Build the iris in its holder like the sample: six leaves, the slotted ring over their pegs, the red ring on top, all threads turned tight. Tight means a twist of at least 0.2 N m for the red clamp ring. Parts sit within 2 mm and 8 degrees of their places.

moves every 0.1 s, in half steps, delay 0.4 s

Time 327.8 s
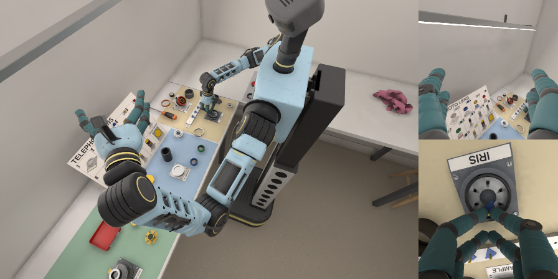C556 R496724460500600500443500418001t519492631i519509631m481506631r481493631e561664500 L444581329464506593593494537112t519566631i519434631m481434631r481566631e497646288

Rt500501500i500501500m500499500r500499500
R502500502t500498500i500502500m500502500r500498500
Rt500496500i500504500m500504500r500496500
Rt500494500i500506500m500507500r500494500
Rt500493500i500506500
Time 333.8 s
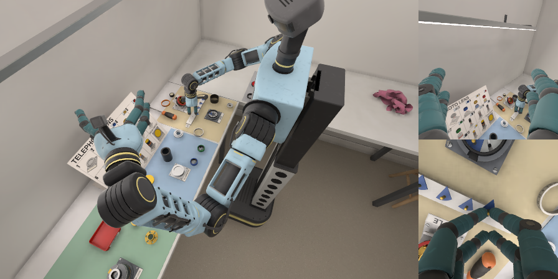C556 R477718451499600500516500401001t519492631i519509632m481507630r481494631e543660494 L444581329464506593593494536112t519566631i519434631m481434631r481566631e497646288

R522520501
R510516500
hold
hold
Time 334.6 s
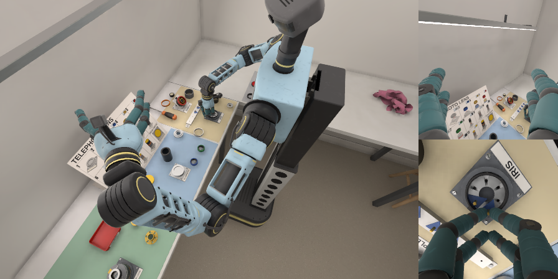C556 R494722450500600500542500409001t519492631i519509632m481507630r481494631e553660500 L444581329464506593593494537112t519566631i519434631m481434631r481566631e497646288

R502502502500486500500
R502502500500486500500
R504504501500488500500
R504508501
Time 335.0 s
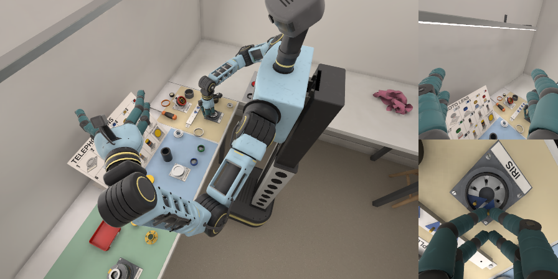C556 R494722450500600500544500410001t519492631i519509632m481507630r481494631e552660500 L444581329464506593593494537112t519566631i519434631m481434631r481566631e497646288

R502510500
R502510500
R500510500
R502508500
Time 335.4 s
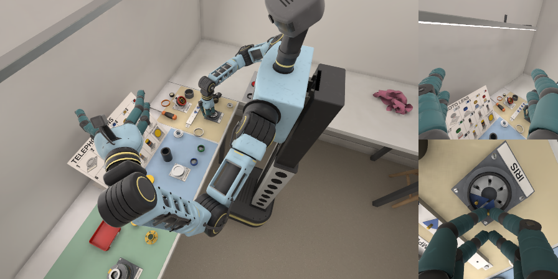C556 R494722450500600500550500414001t519492631i519509632m481507630r481494631e552660500 L444581329464506593593494537112t519566631i519434631m481434631r481566631e497646288

R502506500
hold
hold
hold
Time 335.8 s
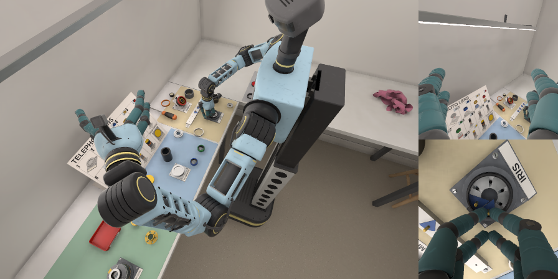C556 R494724450500600500551500414001t519492631i519509632m481507630r481494631e552660500 L444581329464506593593494537112t519566631i519434631m481434631r481566631e497646288

hold
hold
hold
R500498500
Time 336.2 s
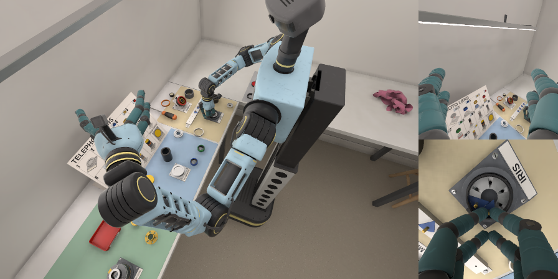C556 R495724450500600500551500414001t519493631i519509632m481507630r481494631e552661500 L444581329464506593593494537112t519566631i519434631m481434631r481566631e497646288

R500494500
R500490500
R500484502
R502484502
R504486501
R504492501
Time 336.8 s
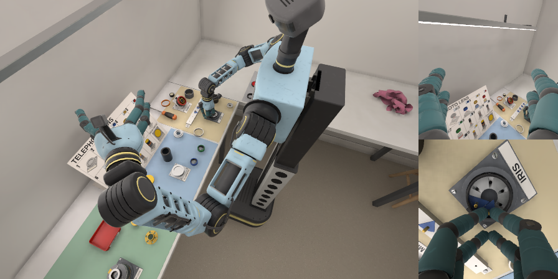C556 R495724450500600500551500414001t519492631i519509632m481507630r481494631e552661500 L444581329464506593593494537112t519566631i519434631m481434631r481566631e497646288

hold
hold
hold
R502502500498498500500
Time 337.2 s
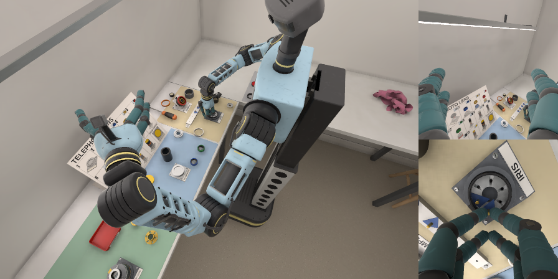C556 R494722450500600500551500414001t519492631i519509632m481507630r481494631e552660500 L444581329464506593593494537112t519566631i519434631m481434631r481566631e497646288

R502504500496496497500
R502506500
R502508500
R502510500
R502510500
R502510500
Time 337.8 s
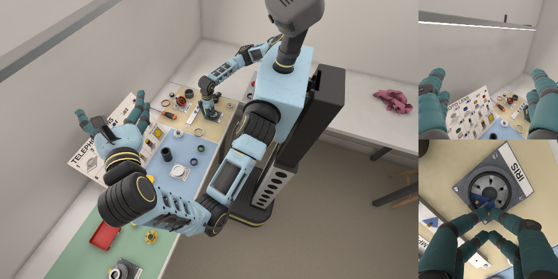C556 R494722450501600499552499415001t519492631i519509632m481507630r481494631e552660500 L444581329464506593593494537112t519566631i519434631m481434631r481566631e497646288

R502510500
hold
hold
hold
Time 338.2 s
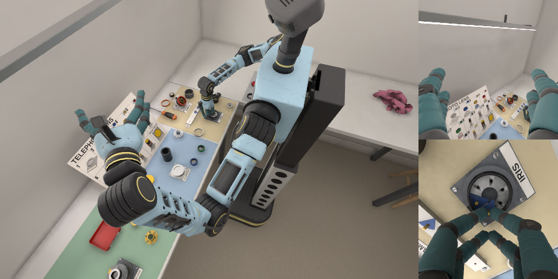C556 R494723450501600498552498415001t519492631i519509632m481507630r481494631e552660500 L444581329464506593593494537112t519566631i519434631m481434631r481566631e497646288

R500502500
R500496500500500502500t499501500i501492497
R500490500
R500486500
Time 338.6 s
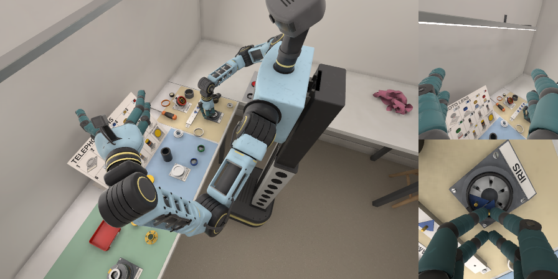C556 R494724450501600499552498415000t519493631i519510632m481507630r481494631e552660500 L444581329464506593593494537112t519566631i519434631m481434631r481566631e497646288

R500484500
R502486500
Rt500504498
hold
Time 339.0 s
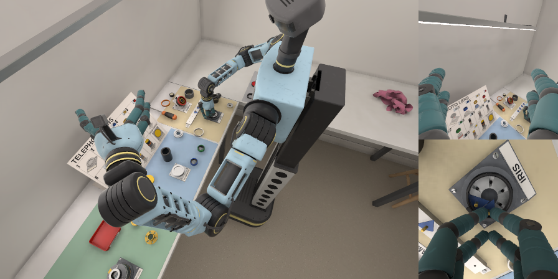C556 R494724450501600499552498415001t519492631i519510632m481507630r481494631e552660500 L444581329464506593593494537112t519566631i519434631m481434631r481566631e497646288

hold
hold
R504502503
R504504503500502498500
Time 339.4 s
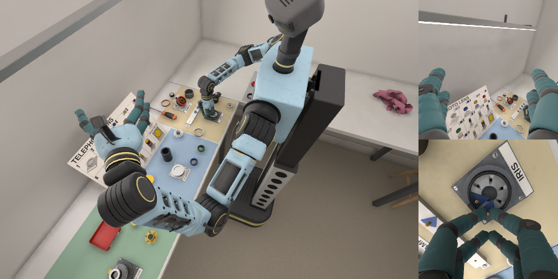C556 R494722450501600499552498415001t518491632i519509632m481507630r481494631e552660500 L444581329464506593593494537112t519566631i519434631m481434631r481566631e497646288

R504508503
R504508501
R502510500
R502510500
R502510500
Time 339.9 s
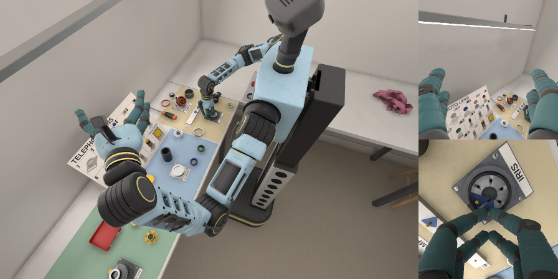C556 R494722450501600499552498415001t518492631i519509632m481507630r481494631e552660500 L444581329464506593593494537112t519566631i519434631m481434631r481566631e497646288

R502510500
hold
hold
hold
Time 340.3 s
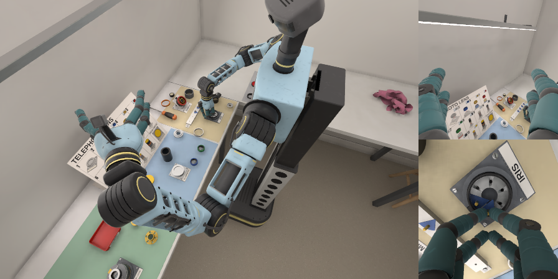C556 R494724450502600499551498414001t518492631i519509632m481507630r481494631e552660500 L444581329464506593593494537112t519566631i519434631m481434631r481566631e497646288

hold
hold
hold
R500498500
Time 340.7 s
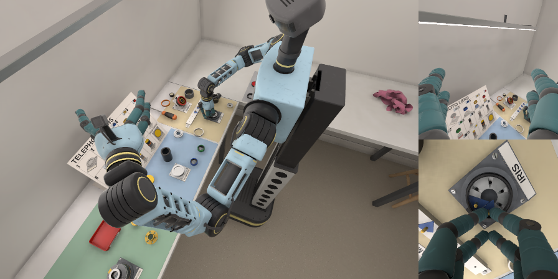C556 R495724450502600499551498414000t519493631i519509632m481507630r481494631e552661499 L444581329464506593593494537112t519566631i519434631m481434631r481566631e497646288

R500496500
R500490500
R500484500
R502484500
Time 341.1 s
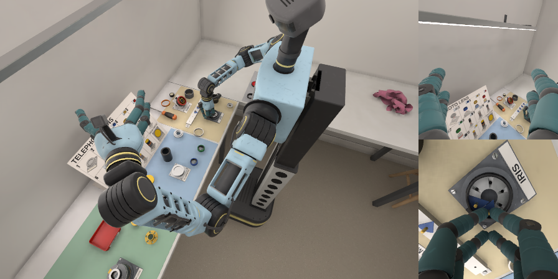C556 R495724450502600499551498414000t519493631i519509632m481507630r481494631e552661499 L444581329464506593593494537112t519566631i519434631m481434631r481566631e497646288

R502486500
hold
hold
hold
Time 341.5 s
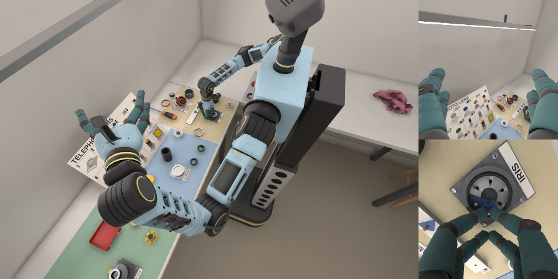C556 R494723450502600499551498414001t519492631i519509632m481507630r481494631e552660500 L444581329464506593593494537112t519566631i519434631m481434631r481566631e497646288

hold
R504502503500502502500
R504504503498502502500
R504506503
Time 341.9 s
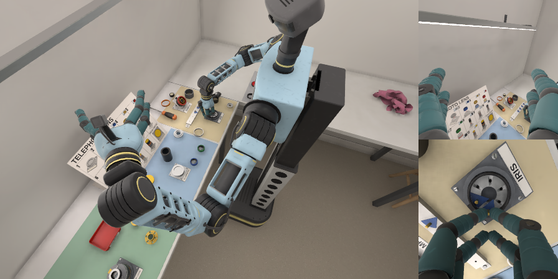C556 R494722450502600499552498414001t518492631i519509632m481507630r481494631e552660500 L444581329464506593593494537112t519566631i519434631m481434631r481566631e497646288

R504508501
R502510500
R502510500
R500510500
R502510500
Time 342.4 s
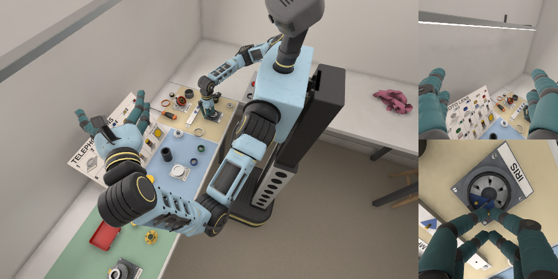C556 R494722450501600498551498414001t518492631i519509632m481507630r481494631e552660500 L444581329464506593593494537112t519566631i519434631m481434631r481566631e497646288

hold
hold
hold
hold
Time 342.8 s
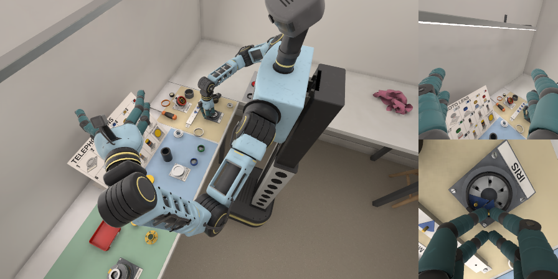C556 R494724450501600498551498414001t519492631i519509632m481507630r481494631e552660500 L444581329464506593593494537112t519566631i519434631m481434631r481566631e497646288

hold
R500500500
R500496500
R500490500
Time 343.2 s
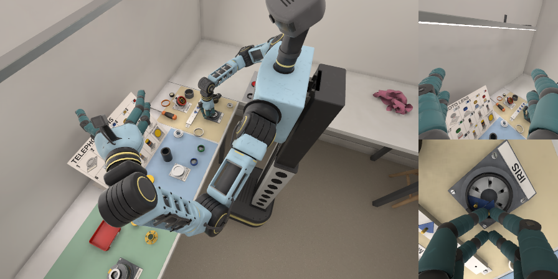C556 R495724450501600498551498414000t519493631i519509632m481507630r481494631e552661500 L444581329464506593593494537112t519566631i519434631m481434631r481566631e497646288

R500486500
R500484500
R502486500
hold
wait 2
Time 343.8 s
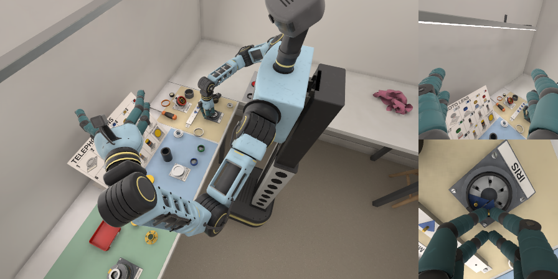C556 R494723450501600498551498414001t519492631i519509632m481507630r481494631e552660500 L444581329464506593593494537112t519566631i519434631m481434631r481566631e497646288

hold
R502494500
R502490500500502500500
R491482502500506500500
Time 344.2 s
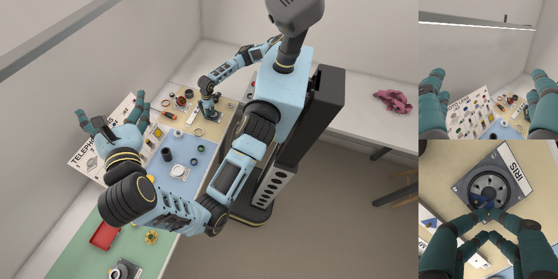C556 R494722450501600498551498414001t518492631i519509632m481507630r481494631e552660500 L444581329464506593593494537112t519566631i519434631m481434631r481566631e497646288

R477480503500514500500
R448482504498526500500
R422488504496540497500
R399494506496552497500
R391500506496558497500
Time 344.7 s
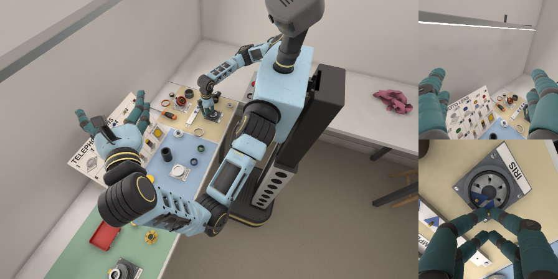C556 R493720450501600498549498413001t518492631i519509632m481507630r481494631e552660500 L444581329464506593593494537112t519566631i519434631m481434631r481566631e497646288

R401506504496552499500
R424514503498542500500
R453518503500526502500
R477522503500514502500
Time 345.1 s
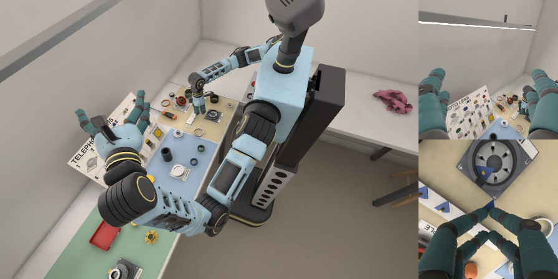C556 R478718451503600496524495403001t518492631i519509632m481507630r481494631e542660493 L444581329464506593593494537112t519566631i519434631m481434631r481566631e497646288

R491520502
R500516502
R502510500
hold
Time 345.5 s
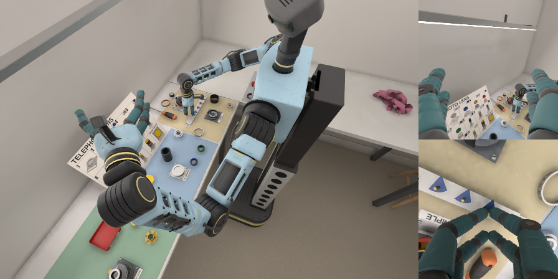C556 R467721451502600494505494400001t518492631i519509632m481507630r481494631e535660487 L444581329464506593593494537112t519566631i519434631m481434631r481566631e497646288

hold
hold
R504500503502500500500
R502502502
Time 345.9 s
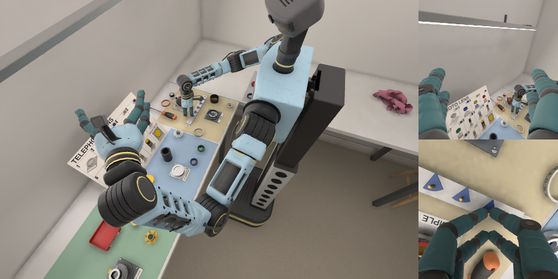C556 R467723451502600494505494400001t518492631i519509632m481507630r481494631e535661487 L444581329464506593593494537112t519566631i519434631m481434631r481566631e497646288

R502506502
R502508500
R504510501
R504508501
R504506501500500502500
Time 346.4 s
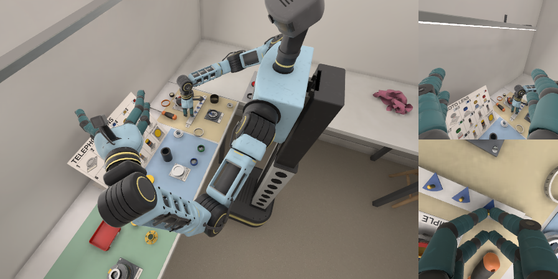C556 R467724451502600495505495400001t518492631i519509632m481507630r481494631e535661486 L444581329464506593593494537112t519566631i519434631m481434631r481566631e497646288

hold
R502500502
hold
hold
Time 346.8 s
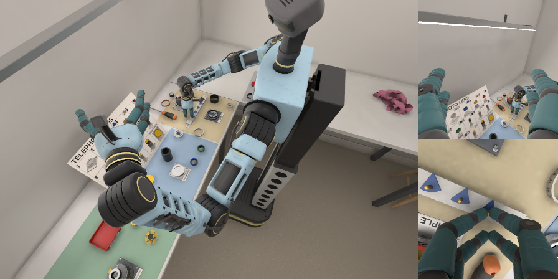C556 R467725451502600495505495400001t518492631i519509632m481507630r481494631e535661486 L444581329464506593593494537112t519566631i519434631m481434631r481566631e497646288

Rt500501499i500496498m500499499r500502499
Rt500499500i500499500m500501500r500501500
Rt500498500i500502500m500502500r500498500
Rt500496500i500504500m500504500r500495500
Rt500494500i500507499m500505500r500493500
R502500500t500493500i500505499m500505500
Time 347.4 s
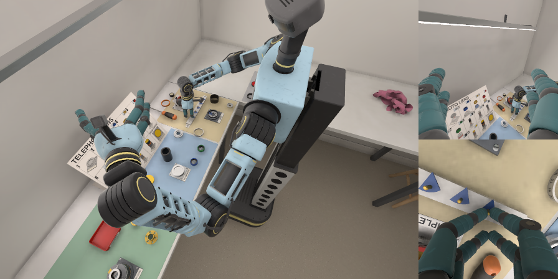C556 R467725451501600495505495400002t518492631i519509632m481507630r481494631e536661486 L444581329464506593593494537112t519566631i519434631m481434631r481566631e497646288

Ri500502499r500496500
Rt500496501
Rt500499501
Rt500501500
R502496500t500502500
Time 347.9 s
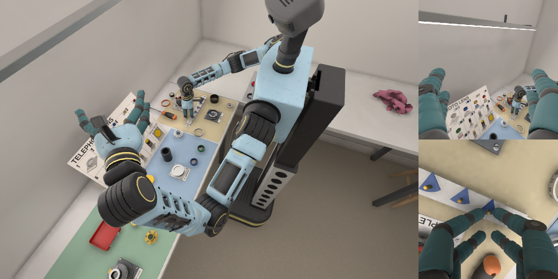C556 R467725451501600495505495400012t518487630i519515631m481512631r481488631e536661486 L444581329464506593593494537112t519566631i519434631m481434631r481566631e497646288

R502492500
R504484501502502500500
R504476501504504501500
R506476501508508502500
R504480499508510502500
R504486499508508502500
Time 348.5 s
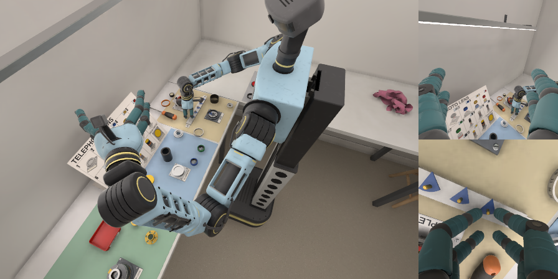C556 R467725451501600495505495400014t518485631i519515631m481514631r481486631e536661486 L444581329464506593593494537112t519566631i519434631m481434631r481566631e497646288

hold
hold
hold
hold
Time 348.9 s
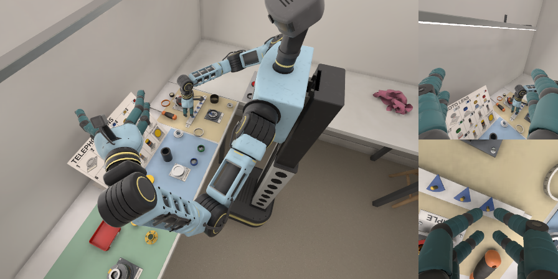C556 R467722451500600498501498400014t518485631i519515631m481514631r481486631e535661487 L444581329464506593593494537112t519566631i519434631m481434631r481566631e497646288

R504504501500498500500t500502499i500497499m500498499r500502499
R504510501500496500500t500504499i500495499m500496499r500504499
R504518501t500502500i500498500m500499500r500501500
R504522503500496500500t500502499i500497499m500497499r500503499
R504520503t500499501i500501501m500502501r500498501
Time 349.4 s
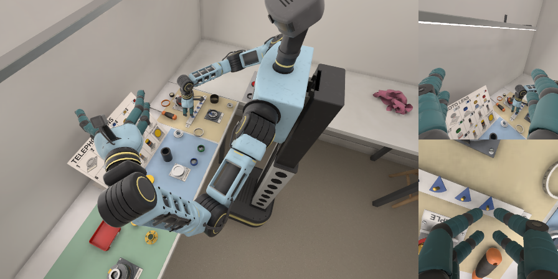C556 R467721451500600500499500400014t518485631i519515631m481514631r481486631e535660487 L444581329464506593593494537112t519566631i519434631m481434631r481566631e497646288

R504516503t500502499i500497499m500497499r500503499
R502510500i500497499
Rt500499501i500501501m500502501r500498501
Rt500501500i500498500m500498500r500502500
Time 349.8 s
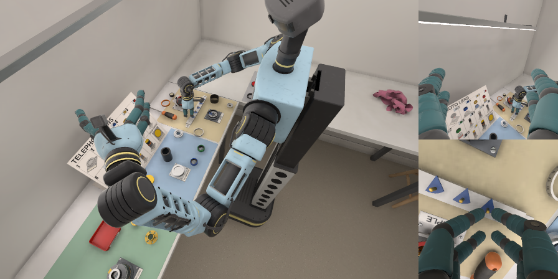C556 R467724451500600500501500400007t518488630i519512630m481511630r481489630e535661486 L444581329464506593593494537112t519566631i519434631m481434631r481566631e497646288

hold
Rt500499501i500501501m500501501r500499501
Rt500499501
hold
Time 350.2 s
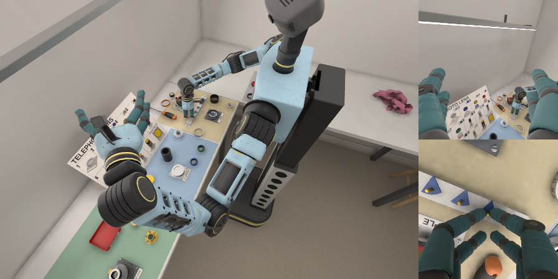C556 R467725451500600500502500400006t518488631i519511630m481511630r481489630e535661486 L444581329464506593593494537112t519566631i519434631m481434631r481566631e497646288

Rt500499500
Ri500501500
hold
Rt500504500i500495500m500495500r500505500
hold
Rt500505500i500494500m500495500r500505500
Rt500501500i500498499
Rt500503499i500493497m500496498r500504498
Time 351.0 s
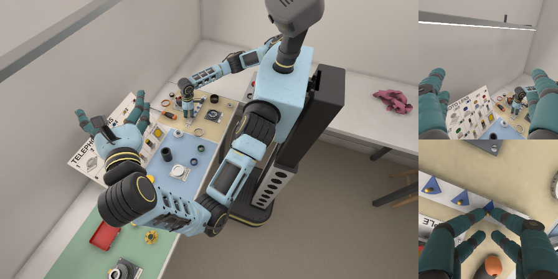C556 R467725451500600500502500400007t518488631i519512631m481512631r481488631e535661486 L444581329464506593593494537112t519566631i519434631m481434631r481566631e497646288

Rt500503498
Rt500504499i500491497m500495498r500505498
R504496501
R504492501
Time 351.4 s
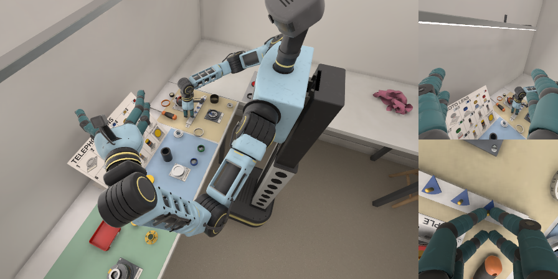C556 R467725451500600500502500400003t518491631i519510632m481507631r481493631e535661486 L444581329464506593593494537112t519566631i519434631m481434631r481566631e497646288

R504482503
R506470501500498500500
R520462500500492500500
R541462498500482500500
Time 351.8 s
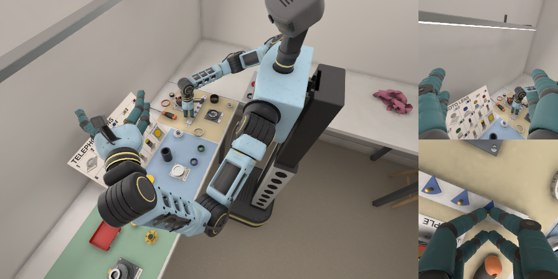C556 R468725451500600500502500400002t518491631i519509632m481506631r481494631e535661486 L444581329464506593593494537112t519566631i519434631m481434631r481566631e497646288

R574472499500468500500
R600484498500456500500
R615494497500450498500
R615502497500450498500
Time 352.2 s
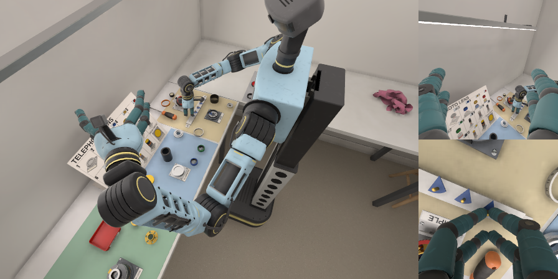C556 R468721451500600500503500400001t518491632i519508632m481506631r481494631e536661487 L444581329464506593593494537112t519566631i519434631m481434631r481566631e497646288

R593510497500460498500
R566518499498472498500
R537520499498484498500
R518518500
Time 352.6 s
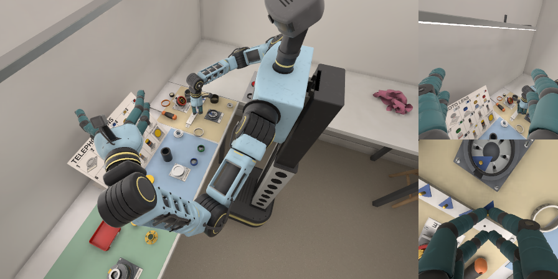C556 R482718450499600501524501403001t518491632i519508632m481506631r481494631e544660495 L444581329464506593593494536112t519566631i519434631m481434631r481566631e497646288

R508512502
R504506501
hold
hold
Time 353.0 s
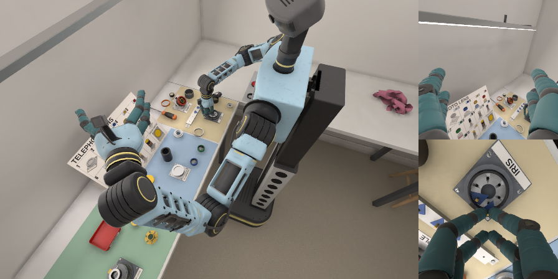C556 R494720450500600500542501409001t518491632i519508632m481506631r481494631e552660500 L444581329464506593593494537112t519566631i519434631m481434631r481566631e497646288

R502500500500494500500
R502502500500488500500
R502502500500484500500
R504502499498484500500
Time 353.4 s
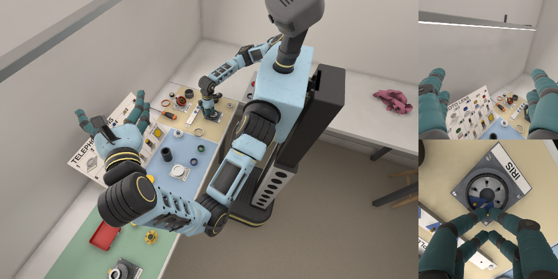C556 R495722450500600500543500410001t518491632i519508632m481506631r481494631e552660500 L444581329464506593593494537112t519566631i519434631m481434631r481566631e497646288

R504504499498488502500
R504508501t500505498i500494497
R502510500
R502510502
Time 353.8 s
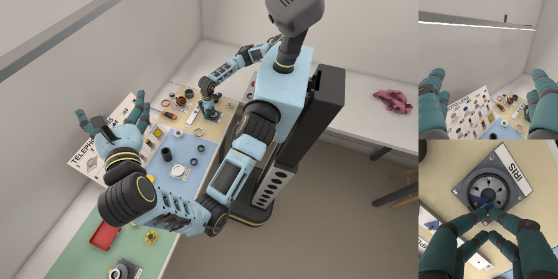C556 R495722450500600500548500412001t518491632i519508632m481506631r481494631e552660500 L444581329464506593593494537112t519566631i519434631m481434631r481566631e497646288

R502510500
R502508500
R502506500
hold
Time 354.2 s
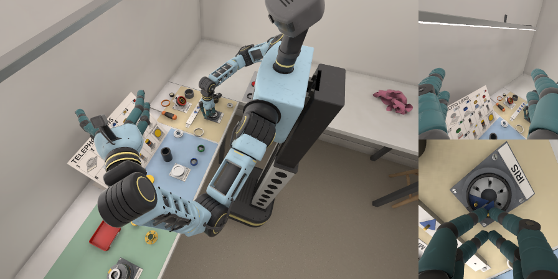C556 R495723450500600499552500415001t518492631i519509632m481506631r481494631e552660500 L444581329464506593593494537112t519566631i519434631m481434631r481566631e497646288

R502502500500500500500
hold
hold
Rt500502499i500497499m500498499r500502499
